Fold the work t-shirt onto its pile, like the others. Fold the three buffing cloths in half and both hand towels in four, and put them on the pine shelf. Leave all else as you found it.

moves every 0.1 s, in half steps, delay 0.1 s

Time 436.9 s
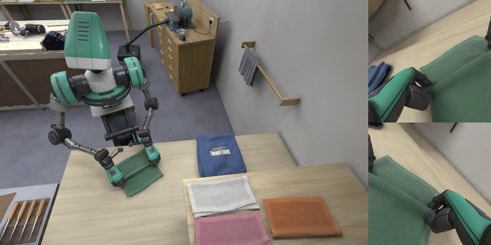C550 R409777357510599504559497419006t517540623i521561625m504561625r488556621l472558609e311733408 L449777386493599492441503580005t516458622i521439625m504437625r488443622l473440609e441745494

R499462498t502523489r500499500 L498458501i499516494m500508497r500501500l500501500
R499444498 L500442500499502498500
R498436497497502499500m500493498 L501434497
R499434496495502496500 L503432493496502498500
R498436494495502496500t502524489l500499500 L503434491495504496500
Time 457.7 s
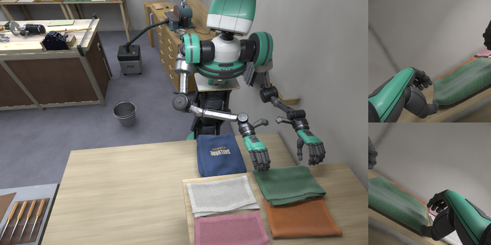C550 R588680335519573434509432427046t515516624i521577625m504577625r488578622l473579610e501673423 L638680341499573431491568572046t514483624i521423625m504422625r488422622l473420609e643694469

R481482510507502503500 L498482497509500499500t501495500i500502500m500501500
R474478512509502503500t500498500i500502500m500502500r500502500l500502500 L497480495512498500500t500498500m500502500r500502500l500502500
R473476513509502503500 L497478495513498498500t500496500i500502500m500502500r500501500
R473476513509502503500t500498500i500502500m500502500r500502500l500502499 L496478493513498498500t500501500r500501500l500502500
R474476512511502505500m500501500r500502500 L497478495513498498500t500501500m500501500r500501500l500501500
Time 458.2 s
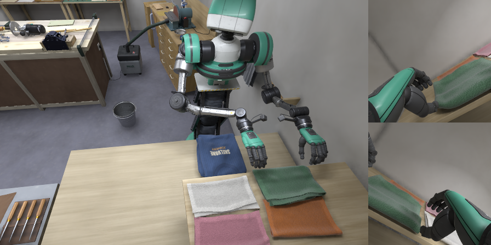C550 R583675338516577439510437423050t515514624i521579625m504580625r487580622l473582610e496671423 L637675340500579438491561579041t515480624i521425625m504424625r488424622l473422609e643691463

R477476513511502505500m500501500l500502500 L495478496514498500500t500501500m500499500l500501500
R479480511507502503500i500501500 L496482498512498500500m500501500
R484486508504502502500 L498486497507500500500
R493494504504500502500 L499492498504500499500
R498498501
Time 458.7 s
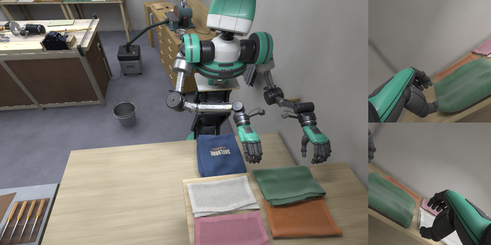C550 R577670341512582444510443419053t515513624i521581625m504581625r487581621l473584609e493669422 L636671339501585447490552585041t515481624i521425625m504425625r488425622l473423609e643686456

hold
hold
L498498494
L497498485
L495500477
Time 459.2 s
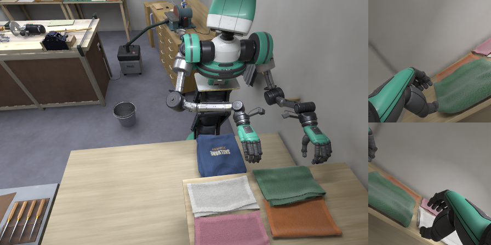C550 R576670341512583445511444418053t515513624i521581625m504581625r487581621l473584609e492669422 L636670338501586448490552585041t515481624i521425625m504425625r488425622l473423609e643686455

L496502472501498497500l500499500
L496502469
L495504470t500501500i500499500m500499500r500499500
L493506471
L496506472501498497500
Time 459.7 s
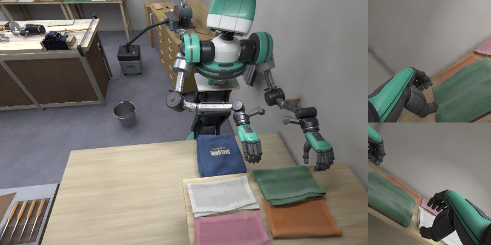C550 R576670341512583445511444418053t515513624i521581625m504581625r487581621l473584609e492669422 L635671330502586449490551585041t515481624i521425625m504425625r488424622l473422609e641682450

L496508472
L495508470t500501500l500499500
L496512472502498499500
L496510472501498497500m500499500r500499500
L494512473501498497500
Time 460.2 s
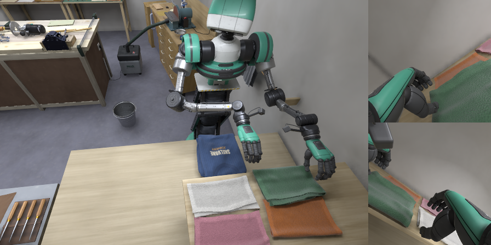C550 R576670341512583445511444418053t515513624i521581625m504581625r487581621l473584609e492669422 L634674322505586450490550586043t515482624i521424625m504424625r488424622l473421609e638679445

L495514474
L496518476
L497520478502500499500
L498524482e505486489
L499524484501500502500e513486494
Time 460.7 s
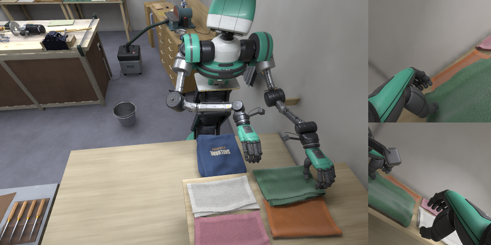C550 R576670341512583445511444418053t515513624i521581625m504581625r487581621l473584609e492669422 L632679315506587451490549586043t515482624i521424625m504423625r488423622l473421609e635675440

L501520487e508490495
L500512493500500500500
L499508498
hold
hold
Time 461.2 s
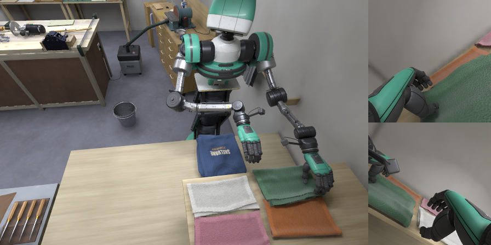C550 R576670341512583445511444418053t515513624i521581625m504581625r487581621l473584609e492669422 L632683313506587452490549587043t515482624i521424625m504423625r488423622l473421609e636673439

hold
L500500500
L502502499
L501502497
L499502498
L499502498
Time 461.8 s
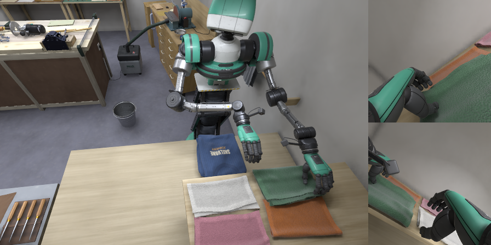C550 R576670341512583445511444418053t515513624i521581625m504581625r487581621l473584609e492669422 L632684312506587452490549587043t515482624i521424625m504423625r488423622l473421609e636673439

L500504500
L500502500
L502502499
L501502497
hold
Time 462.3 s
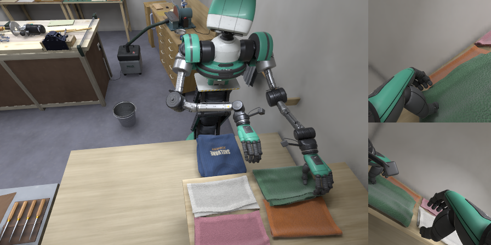C550 R576670341512583445511444418053t515513624i521581625m504581625r487581621l473584609e492669422 L633685312506587452489549587043t515482624i521424625m504423625r488423622l473421609e636673439

hold
hold
L502500503
L509500506
L517502511503498501500
L524502515t500501500
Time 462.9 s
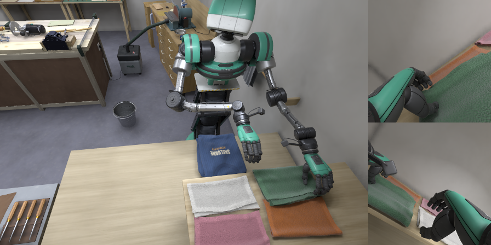C550 R576670341512583445511444418053t515513624i521581625m504581625r487581621l473584609e492669422 L633685313506587452489549587043t515482624i521424625m504423625r488423622l473421609e636673439

L530502516
L535502513t499502501
L534504509
L535504506503500501500
L535504506
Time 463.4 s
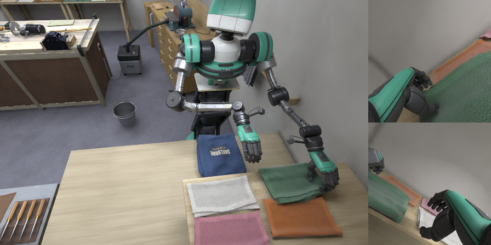C550 R576670341512583445511444418053t515513624i521581625m504581625r487581621l473584609e492669422 L642685316506588453489548587043t516482625i521424625m504423625r488423622l473421609e641674442

L535502506
L531504504502500499500
L525504502t498503499
L516502502t497503499
L508502502
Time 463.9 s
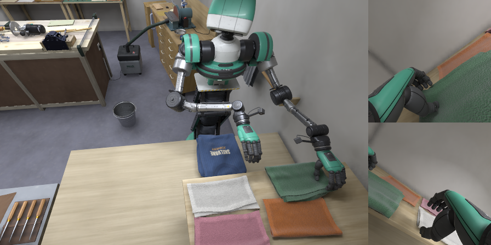C550 R576670341512583445511444418053t515513624i521581625m504581625r487581621l473584609e492669422 L649686317506589454488546588042t516481624i521424625m504423625r488423622l473421609e644673443

L503502501t497504500
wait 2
L506502501
L513502501
L525502502
L538502504500502500500t498504501
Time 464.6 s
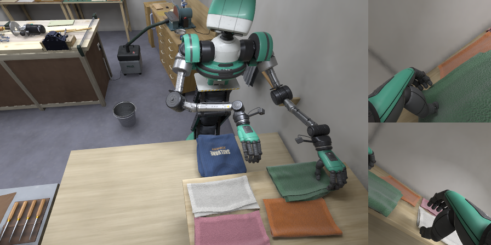C550 R576670341512583445511444418053t515513624i521581625m504581625r487581621l473584609e492669422 L651686318506589454488546588043t515482624i521424625m504423625r488423622l473421609e645673443

L545502504
L545502504
L545502504
L546502501
L546502501
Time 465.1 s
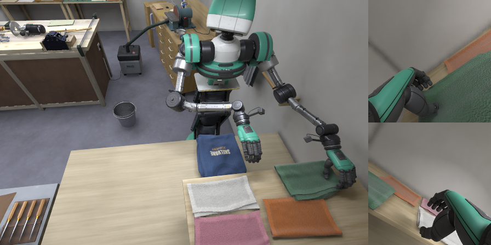C550 R576670341512583445511444418053t515513624i521581625m504581625r487581621l473584609e492669422 L661686319506589455489546588044t515483625i521424625m504423625r488423622l473421609e650671444

L546502501
L545500499
L547500498497500499500t497503500
L546502496496500501500
L544500495496500501500
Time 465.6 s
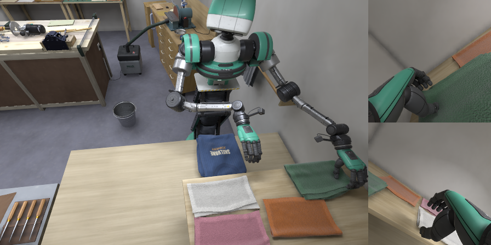C550 R576670341512583445511444418053t515513624i521581625m504581625r487581621l473584609e492669422 L673686319506589454489546588044t515483625i521424625m504423625r488423622l473421609e653667444

L546500494t498502499
L546500494496500498500
L541498493
L530498495497500499500
L518498495
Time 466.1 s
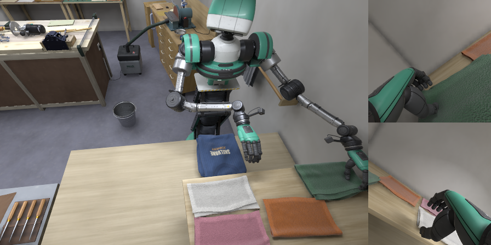C550 R576670341512583445511444418053t515513624i521581625m504581625r487581621l473584609e492669422 L685685317506587452489548587045t514484624i521424625m504423625r488423622l473421609e654660441

L508500497
Lt499501501
Lt499500501
hold
L499494503497500499500
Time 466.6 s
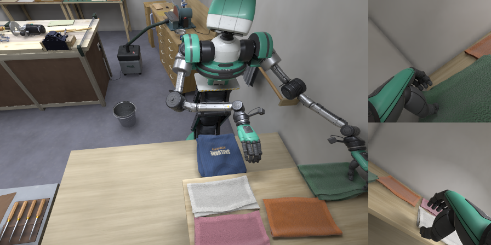C550 R576670341512583445511444418053t515513624i521581625m504581625r487581621l473584609e492669422 L687685317506587451489549586045t514484625i521424625m504423625r488423622l473421609e654658440

R497500499500502500500 L498480508t500499500
R493500500 L494462516494500499500t500501500i500499500m500499500r500499500l500499500
R488498500499502503500 L481448526494500499500t501500500
R487498502499502503500 L467446534t501501500i500498500m500498500r500498500l500498500
R487498502501502502500 L455452537i500498500m500499500
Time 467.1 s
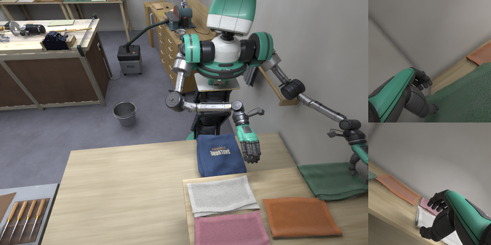C550 R575670340510583445510444418053t515513624i521581625m504581625r487581621l473584609e492669422 L684676321507585448490552585046t514484625i521424625m504423625r488422622l473420609e657663445

R484500501e489492498 L446464538t501502500i500497500m500498500r500498500l500498500
R483500499501502502500 L438476536i500498500
R482502498502502503500 L435486536
R483502499 L434494534500502500500l500499500
R481500500503500501500 L434498534t500501500i500499500m500499500r500499500
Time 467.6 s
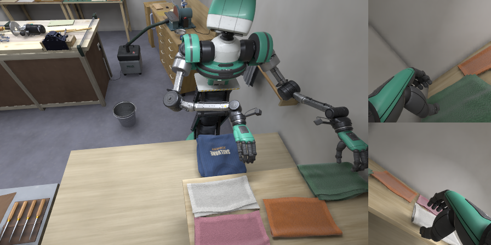C550 R570670340508584446510445417053t515513624i521581625m504581625r487581621l473584609e489668422 L669669331507585448489553584050t515486625i521421625m504420625r488420621l473418609e659672454

R481500500 L431500533
R481500500501502502500 L429500530r500499500l500499500
R479502502501502502500 L429500527
R478502500 L430500524t500501500i500499500m500499500r500499500
R478502500 L429500523
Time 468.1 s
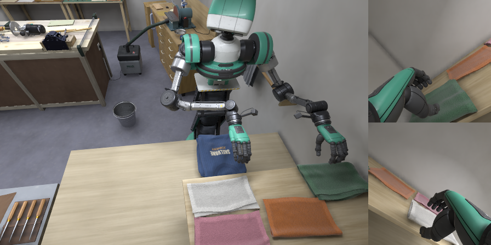C550 R565671340507584447510446416053t515513624i521581625m504581625r487581621l473584609e485668423 L650669339507585447490553584052t515486625i521420625m504420625r488419621l473417609e656680459

R478500500503502501500 L428500521l500499500
R478500500 L428500521
R478500500 L427502517500502500500
R476502499 L428504514
R474502500 L427506512
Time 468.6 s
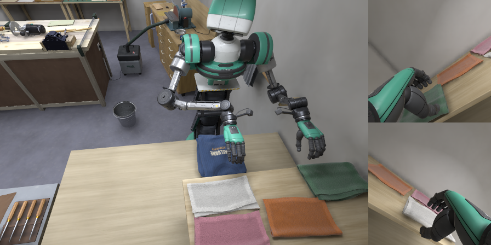C550 R559671340506585448509447415053t515513624i521581625m504581625r487581621l473584609e481668425 L631669344506585447490553584053t515487625i521419625m504419625r487419621l473416609e649685459

R474504500 L427508509
R471504500 L426510508
R474502500 L428512507
R476502499e478492507 L436512504
R481502500 L449510502
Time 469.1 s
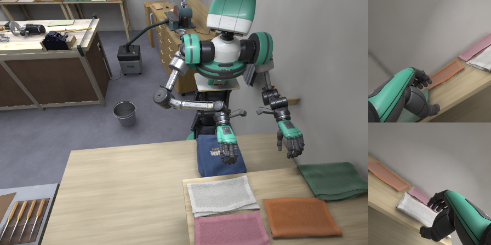C550 R552672340506585448509447415053t515513624i521581625m504581625r487581621l473584609e475668427 L611672346506585447490553584053t515487625i521419625m504419625r487419621l473416609e639689457

R488500500 L469506501
R496500501 L488502500
hold
hold
hold
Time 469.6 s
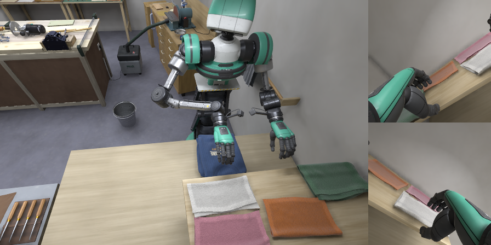C550 R549672340506585448509448415053t515513624i521581625m504581625r487581621l473584609e472667428 L605673347506585447491553584053t515487625i521419625m504419625r487419621l473416609e635690456

L500498500
B499499502
B495496508
B490491516
L496496505500500500500 B485487524
B480483532
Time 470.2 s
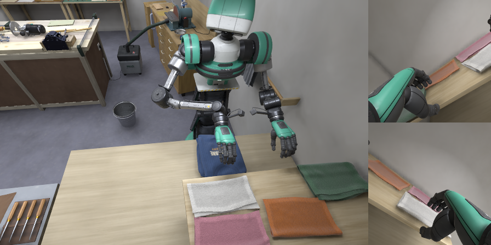C550 R552673341507585448511448415053t515513624i521581625m504581625r487581621l473584609e472667428 L607673349507585448488553584053t515487625i521419625m504419625r487419621l473416609e634690460

L494496506 B475478539
B471474546
R497498502 B468471551
B466469556
B464467559
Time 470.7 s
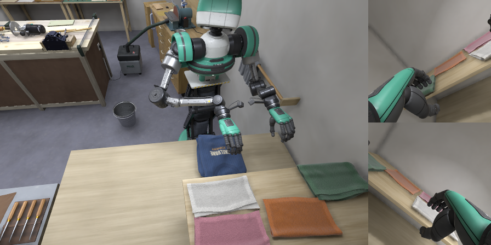C550 R560672354515585450524448418053t515513624i521581625m504581625r487581621l473584609e468667427 L614673370515585450475553581053t515487625i521419625m504419625r487419621l473416609e624690483

B463465561
B462464562
B462465562
B463466561
B465467558
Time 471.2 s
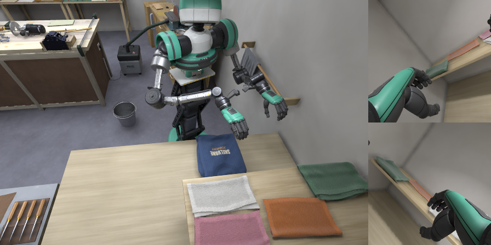C550 R570672375526585455542447426053t515513624i521581625m504581625r487581621l473584609e464667425 L618673403527585454457553574053t515487625i521419625m504419625r487419621l473416609e602690515

B467470554
B470473549
B473476543
B477480536
B482484529
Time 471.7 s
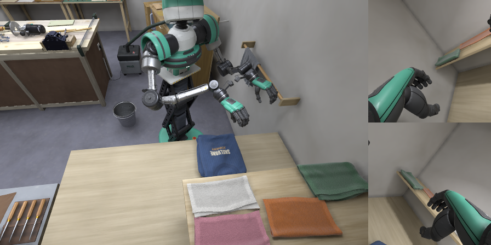C550 R574672393535585461556447436053t515513624i521581625m504581625r487581621l473584609e460667421 L616672430535585460444553564053t515487625i521419625m504419625r487419621l473416609e578690537

B487488521
L506502498 B492493513
B497498506
B499503507
B498508516
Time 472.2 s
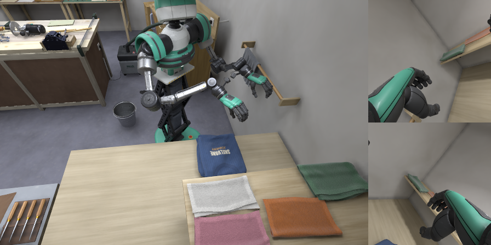C550 R574672400538585463560447440053t515513624i521581625m504581625r487581621l473584609e460667420 L614672440538585463440553560053t515487625i521419625m504419625r487419621l473416609e569690544

B497512527
R501496509498500501500 B495515537
B493519546
B491523555
B490525562
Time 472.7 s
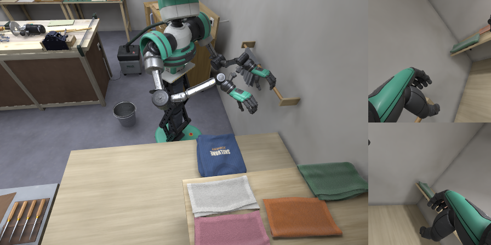C550 R592672417541585468567448447053t515513624i521581625m504581625r487581621l473584609e475667424 L626673461542585468433553552053t515487625i521419625m504419625r487419621l473416609e569690560

B490527568
B489530574
B488532577
R499498503 B487532579
B487532580
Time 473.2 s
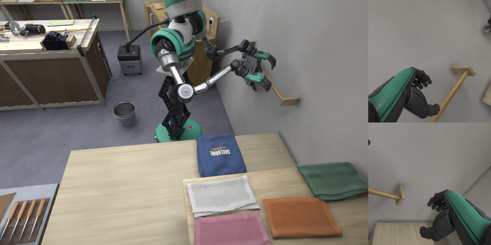C550 R622672463548585480578448467053t515513624i521581625m504581625r487581621l473584609e507667440 L644673515549585480422553533053t515487625i521419625m504419625r487419621l473416609e563690595

B487532578
B488531576
B489529572
B489526567
B490524560
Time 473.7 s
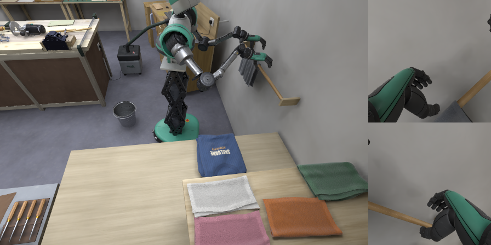C550 R640672523552585494585448491053t515513624i521581625m504581625r487581621l473584609e537667466 L645673579552585494415553509053t515487625i521419625m504419625r487419621l473416609e545690631

B492522552
B494518544
B495514534
B497510524
B498505513
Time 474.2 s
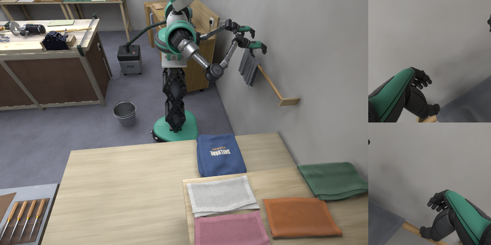C550 R642672562552585504585448507053t515513624i521581625m504581625r487581621l473584609e551667487 L637673618553585504415553493053t515487625i521419625m504419625r487419621l473416609e529690651

hold
hold
hold
hold
hold
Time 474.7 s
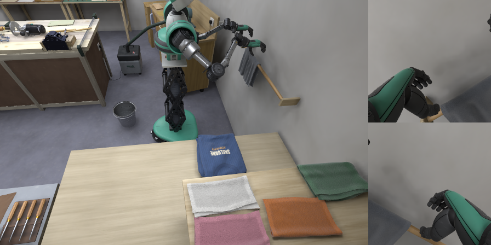C550 R641672565552585505585448508053t515513624i521581625m504581625r487581621l473584609e552667490 L635673621552585506415553491053t515487625i521419625m504419625r487419621l473416609e526690653

R506504506499500506500 L505502504499500506500
R513508506499500510500 L512506504499500510500
R522514507498500516500 L520514506498500516500
R527518509499498520500 L527518509497498521500
R528522510498498523500 L527520509496498524500
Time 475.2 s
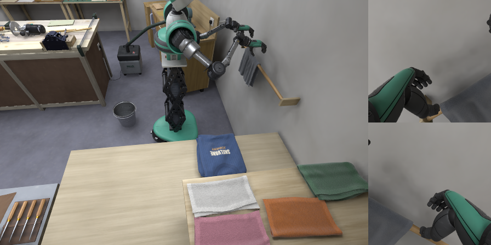C550 R644674567546589504588454509053t515513624i521581625m504581625r487581621l473584609e555666493 L637674622546589505412546491053t515487625i521419625m504419625r487419621l473416609e529688652

R527522511496498524500 L525522510496498524500e534468501
R522524512498498523500 L521524510498500523500e533464514
R519526511500500522500 L519526511498500523500e529468507
R520526508499500520500 L520528508497498521500
R519526507498498518500 L519528507498498518500
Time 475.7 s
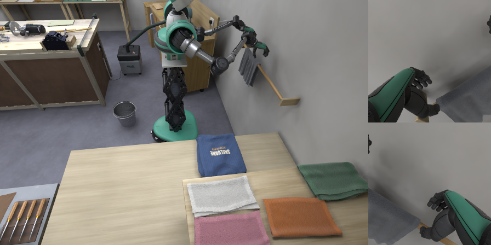C550 R650681570525597503596474511053t515513624i521581625m504581625r487581621l473584609e560663502 L643682625525597503404525489053t515487625i521419625m504419625r487419621l473416609e538679652

R518530505498498518500 L518530505498500518500e521476498
R515530505498500518500i500499500l500499500 L515532505498500518500l500501500e520470508
R511530505498500516500 L509532506498498516500
R505532504499500513500t500501500i500498500m500498500r500498500l500499500 L505532504499498513500t500499500i500502500m500502500r500502500l500502500
R503534501498500508500t501505500i500498500m500499500l500499500 L503534501500500507500t500496499m500501500
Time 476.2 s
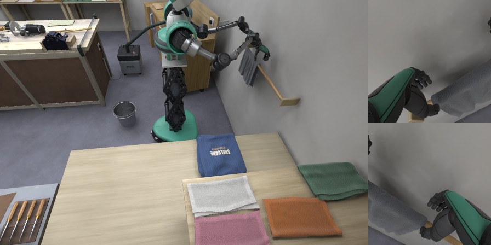C550 R654690572508600501599492512053t515513624i521581625m504581625r487581621l473583609e564660510 L647690626508600501401508488053t515487625i521419625m504419625r487419621l473417609e544673651

R502534499t500502500i500498500m500498500 L500534500499500503500t500498500i500502500m500502500l499502500
R501534497t500504500i500498500r500498500l500498500 L499536498t500496500i500502500r500502500
R499534498501500502500t501509499i500495500m500496500l500497500 L500534500t500491499i500505500m500503500l500502500e496504508
R498528501t500501500i500499500m500499500 L500528500501500502500t500499500i500501500m500501500e498500508
R498520501t500498500m500499500 L499520503499500503500m500501500l500501500
